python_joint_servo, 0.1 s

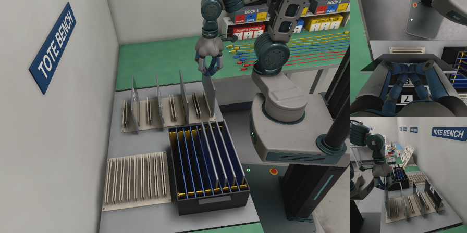R joints 71 -75 -16 131 0 65 -54, 350 -140 213, 0 0 -100, 52 85 0, 9, tips 0 -14 156, 14 0 156, 0 14 156, -14 0 156. Torso joints 588. Base. Camera 347 710 795, 13 -70 -70, -99 -12 -7
arm.servo_j([1.236, -1.313, -0.287, 2.290, 0.006, 1.137, -0.946])
arm.gripper.move(0.009)
arm.move_thumb(0.000, -0.014, 0.156)
arm.move_index(0.014, 0.000, 0.156)
arm.move_middle(0.000, 0.014, 0.156)
arm.move_ring(-0.014, 0.000, 0.156)
torso.move(0.588)
base.move(0.000, 0.000, 0.000)

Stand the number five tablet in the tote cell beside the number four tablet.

arm.servo_j([1.234, -1.350, -0.277, 2.095, 0.007, 1.325, -0.908])
arm.gripper.move(0.000)
arm.move_thumb(0.000, 0.008, 0.141)
arm.move_index(-0.020, 0.000, 0.130)
arm.move_middle(0.000, -0.020, 0.131)
arm.move_ring(0.019, 0.000, 0.131)
